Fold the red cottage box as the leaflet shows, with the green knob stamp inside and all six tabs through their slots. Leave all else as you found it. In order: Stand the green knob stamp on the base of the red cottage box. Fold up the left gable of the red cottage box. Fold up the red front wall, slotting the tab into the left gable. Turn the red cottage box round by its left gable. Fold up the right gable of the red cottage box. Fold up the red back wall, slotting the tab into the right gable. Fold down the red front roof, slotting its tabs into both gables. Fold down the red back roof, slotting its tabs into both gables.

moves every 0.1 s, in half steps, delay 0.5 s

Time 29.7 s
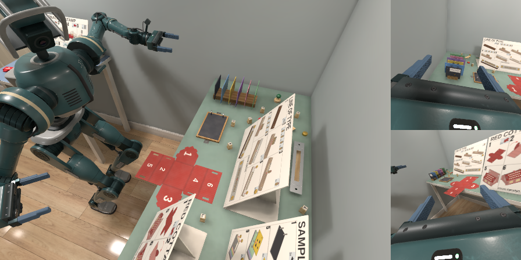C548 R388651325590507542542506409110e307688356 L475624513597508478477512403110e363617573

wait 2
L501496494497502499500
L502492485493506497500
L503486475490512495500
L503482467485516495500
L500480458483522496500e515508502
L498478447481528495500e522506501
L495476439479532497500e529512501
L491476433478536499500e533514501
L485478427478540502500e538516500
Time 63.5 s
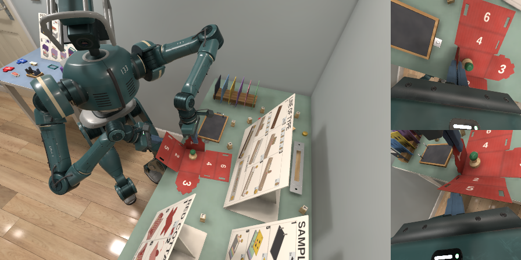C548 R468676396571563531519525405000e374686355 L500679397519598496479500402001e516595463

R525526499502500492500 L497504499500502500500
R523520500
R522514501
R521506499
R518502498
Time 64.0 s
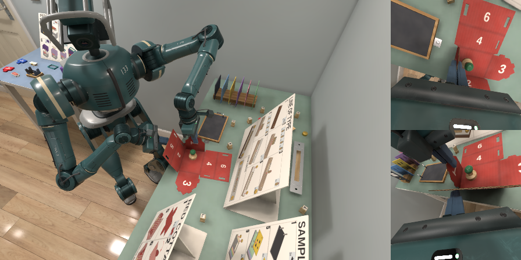C548 R477679395581552526511530405000e372692362 L500679397519598496479500402001e516595463

R517502497
R517500497
R512500497
R508500497
R508500497
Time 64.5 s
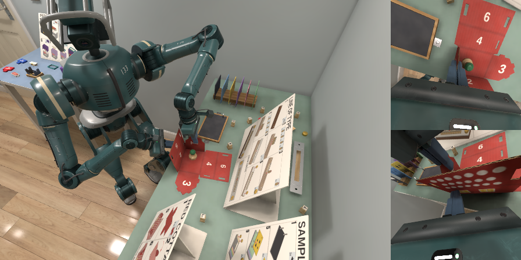C548 R483683395582550526512530405000e375692363 L500679397519598496478500402001e516595463

hold
hold
hold
R494492494500502500510
R482484486502502503523
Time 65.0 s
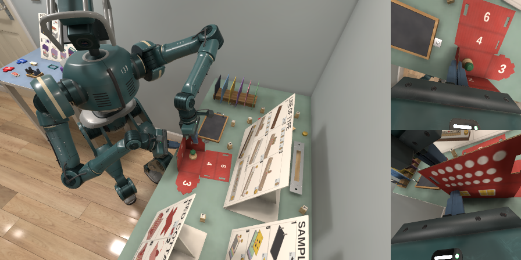C548 R486684395582550526512530405000e377692363 L501679397519598496479500402001e516595463

R472476463511504514500 L496502505496502500500
R467472447522504529530 L500502507489502502500
R469468435529506539500 L504502514482504504500
R474468427533508546528 L507502519476508508500
R480470426536508546500 L513502529473520510500e528550605
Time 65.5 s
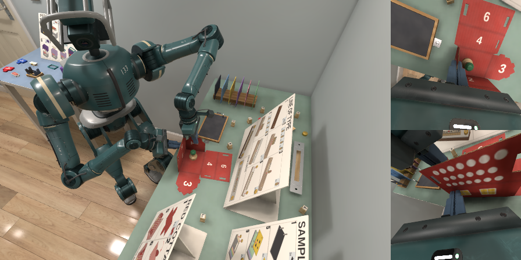C548 R484682393582551526511531405011e376691362 L500679397519598496479500402001e516595463

R488476427536508546525 L520502537475530509500e524566622
R505486431536506546500 L525502536479536508500e509560610
R520498438534506547515 L523502530485536507500e498542588
R530514458529506539500 L515502521493526504500
R532530483521506530500 L506502510499514503500
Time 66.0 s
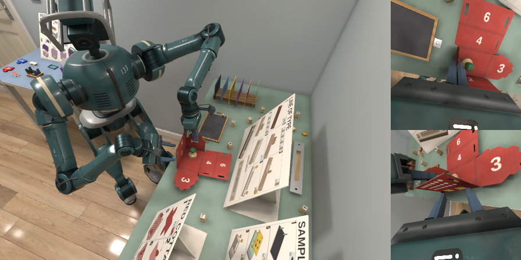C548 R477674376562568538490555417056e382680350 L502679401513596477471481406001e521600480

R530546510509504515500 L502502503503506501500
R528552530502502503500
R522544531500500500500 L499502498503500498500
R515530521500500500490 L498502497509500495500
R506516510 L495500491517500489500
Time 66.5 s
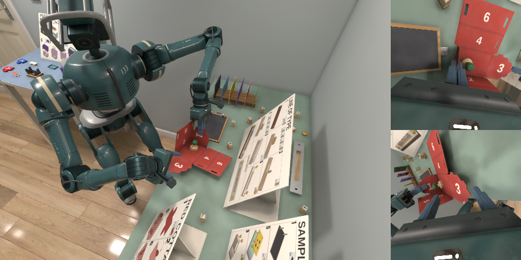C548 R482675363536574557462567436080e396668347 L506679408500593463450468419001e521610500

R502506503500500500476 L492500486524498485500
L491502485526498484500
R500500500500500500479 L491502485526500484500
L492504486522500486500
R500500500499500498479 L493504488519500488500
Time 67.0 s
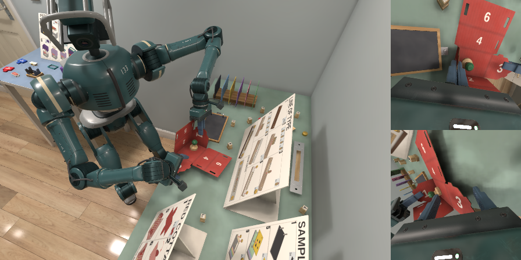C548 R487685369535574558461567437070e399671351 L506679407504595470448476418001e522607494

L496504493510500494500
R500500500500500500479 L499504498503500498500
hold
hold
hold
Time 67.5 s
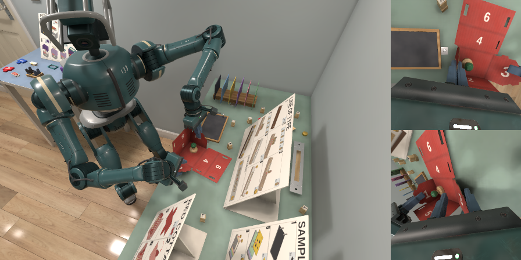C548 R487685369535574557461567437032e399671351 L504679404518598492447503415001e520599474

R502500499500500500489
L501504502498500501500
L502504503495500503500
L502504503495500503500
L502504503497500502500
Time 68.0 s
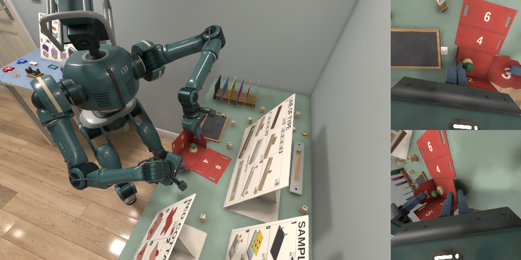C548 R486685369535574557461567437011e398671351 L504679403519598493447504415001e520599472

hold
L501504502498500501500
hold
hold
L500504500500500500523
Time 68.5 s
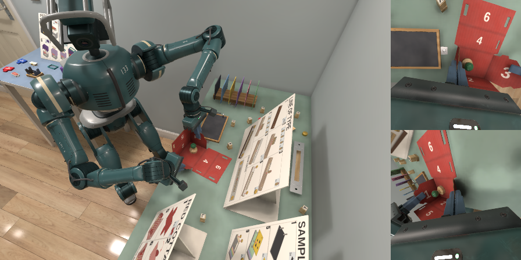C548 R487685369535574558461567437001e399671351 L504679404517598490447501415001e520600475

hold
hold
hold
hold
hold
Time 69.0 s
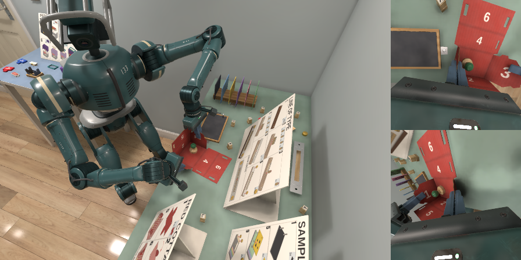C548 R487685369535574558461568437001e399671351 L504679404516598490447500415005e521600476

L500496500
L500480500
L500460500e493480511
R501502502495500503500 L503440501500502500500e489472516
R504500502490500506500 L508430497499506498496
R508498502480494513500 L524446492492522495500
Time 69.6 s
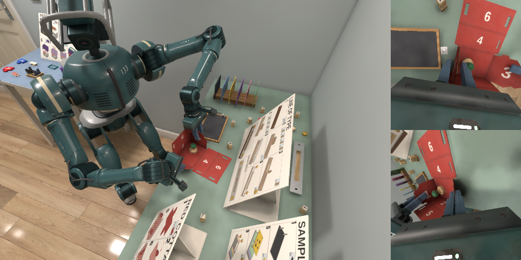C548 R487685369535574558461568437001e399671351 L504679404516598490447500415024e521600476

R514496496471488518500 L538472486485538491493
R521496480463476520500 L549490484481548488500
R524498466462466519500 L551496480481552488495
R524498459460460515500 L550498478480554487500
R522500460459456514500 L549500477480554487500e505532542
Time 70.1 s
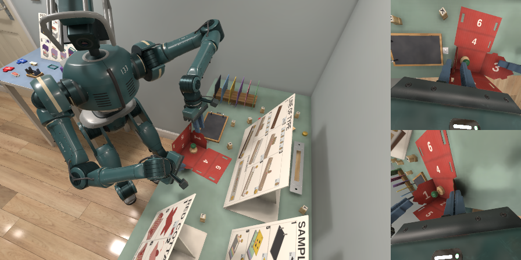C548 R487684370531579553460561432001e401668350 L506665403517597486441499420020e519595481

R519500462459456509500 L542506469480554487500e503526528
R517502466459456506500 L537512461480554487497
R514504466464456503500 L531514455479554485500
R513504464472454501500 L530516453479554485495
R511504460483452499500 L528516454480554487500
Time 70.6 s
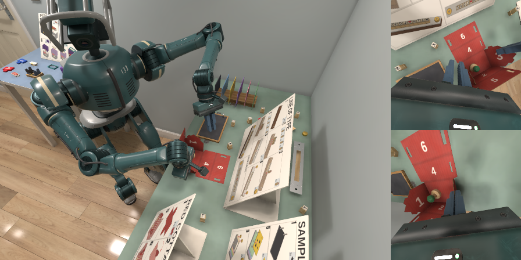C548 R493682363505596528480528406001e418647353 L519663398515590460410496457010e521604494

R511504460493454497500 L526518455480554487500
R506502464499460494500 L522526460483548487500
R501498471503468489500 L515536467486538490500
R495494480507482481500 L503552479491524494500
R488490489510492475500e447538453 L494568490
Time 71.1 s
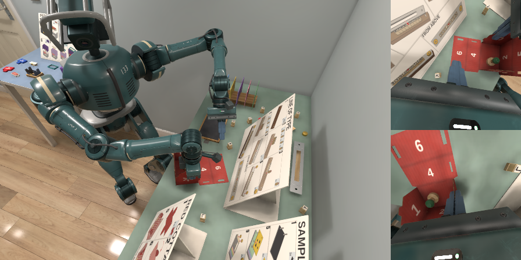C548 R497681354499600501521502402001e424638357 L528667386500580440400504506000e523612494

R486490492510498475500 L489572493
R490494495510500478500 L490562495
R493498497 L494540499
L497518499
hold
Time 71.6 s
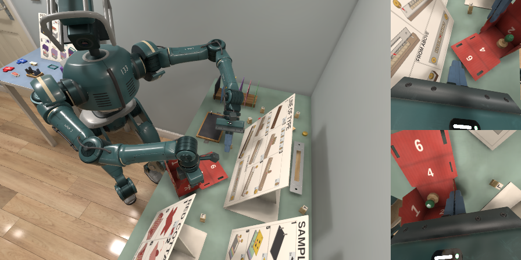C548 R497680347511599506543501410001e417640350 L531679379487573433407514533000e525622488

L500500500
hold
hold
L495502491
L489506479e501496478
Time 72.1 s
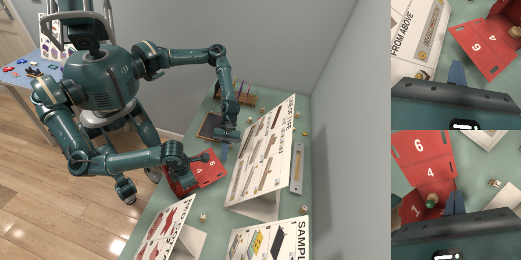C548 R495678346521597510543500410001e411644346 L530688379487573433407514533000e525625486

R503506501501500502500 L483506468499502498500e501496471
R506508501499500506500 L483500466497504499500e500498469
R509512504494500513500 L488486472497506499500
R513516506491500520500 L493472481494510499500
R515518509489498521500 L489460483491514496500
R514516508489498521500 L483460484491518496500
R510512505494500513500 L475460483489522497500
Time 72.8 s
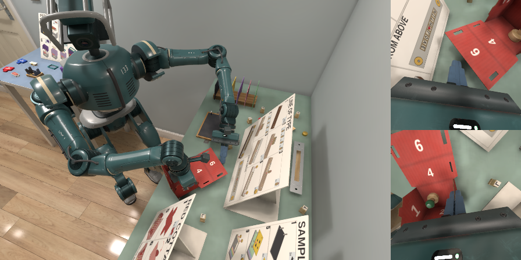C548 R495678346519598510543501410001e413643347 L527689374487573433407515534000e526625480

R507508503499500506500 L471466483485524498500
L465474482485524498500
L464482480485526498500
L464494480484522501500
L467508481484516505500
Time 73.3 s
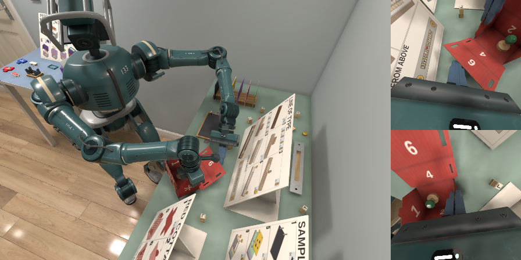C548 R498681348500600501543500410001e424636358 L523680368480569430412519544000e526625479

L472520482485512507500
R501506502500500500500 L475526483487508506500
L476528484491504505500
L479526485495500503500
L482520486497500502500
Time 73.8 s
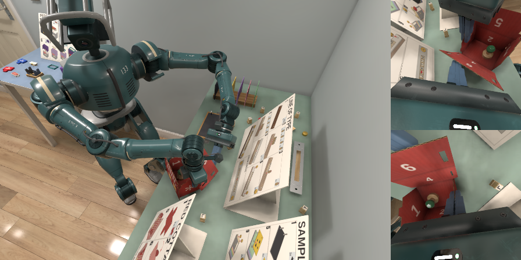C548 R498681348499600501543501410001e425636359 L514675363465559427424528558000e525632477

L483514487
L484512489
L484504489
L485500491
L488500491
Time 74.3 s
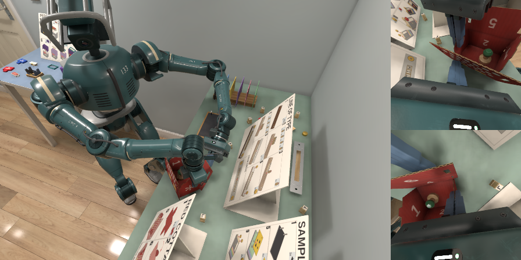C548 R498681348499600500543501410001e425636359 L508682359459550424425530559000e524640474

L491502494
L492502495
hold
hold
hold
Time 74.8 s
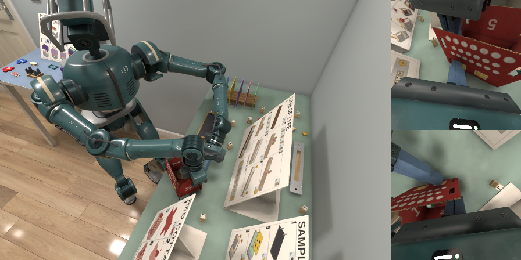C548 R498681348499600500543501410001e425636358 L503683356459550424426530560000e524640471

R502506503500500500519
hold
hold
hold
hold
hold
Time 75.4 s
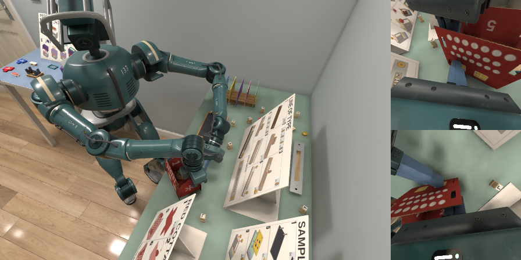C548 R498682348499600500544501410001e425636358 L503683356459550424425530559000e524640471

R500488500
R500466500 L500500500
R500442500499502498500
R496422500500502496500
R488424500500504488490
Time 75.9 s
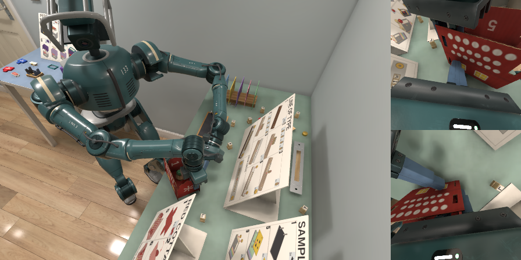C548 R498682348499600500544501410020e425636358 L502683355459550424426530560000e524640471

R476448499498508478500
R467468497498510471500
R463476497498510466497
R458480500498514459500e414560445
R451486500498516454495
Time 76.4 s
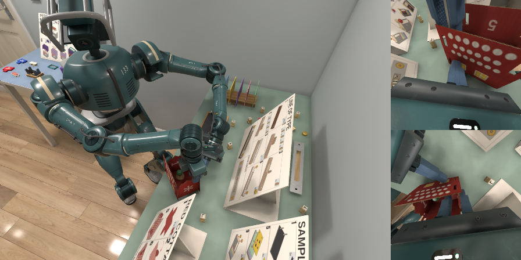C548 R498667348504600500542498409018e423630355 L502683355459550424425530560000e524640471

R444494501497516450500
R444502504496516448500
R452516506497516450500
R462530507498514454500
R472542508497510464500
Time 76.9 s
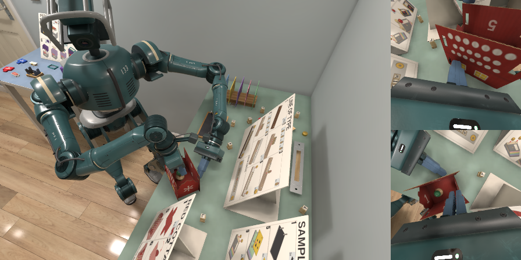C548 R487660347538592495527483405000e400644338 L502683355459550424426530560000e524640471

R481544507498506473500
R491530505499504484500
R497514502
hold
R500502500500500500500
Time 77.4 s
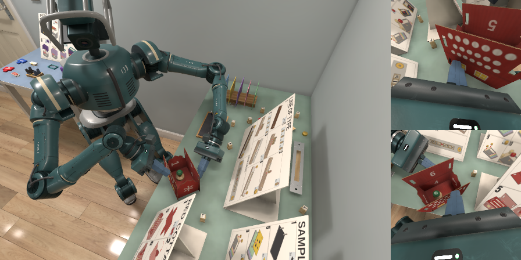C548 R475665348572567484503474403000e372663336 L502683355459550424426530560000e524640471

hold
hold
R504500500500502500500
R509500499
R515502502498504501500
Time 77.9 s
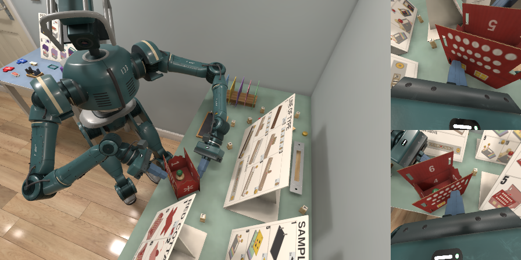C548 R473669348577562482499474404000e366667338 L502683355459550424425530560000e524640471

R520502506
R523506511
R525510510
R522512510
R519514507
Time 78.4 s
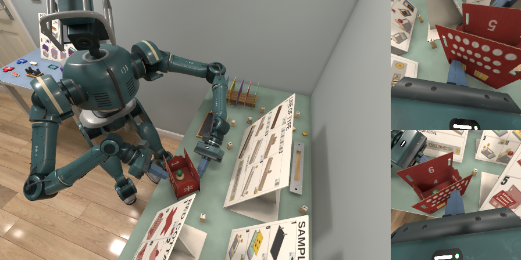C548 R475669348576562481497473404000e369668338 L502683355459550424426530560000e524640471

R516516507
R513516506
R509512504
R507512503500500500500
hold
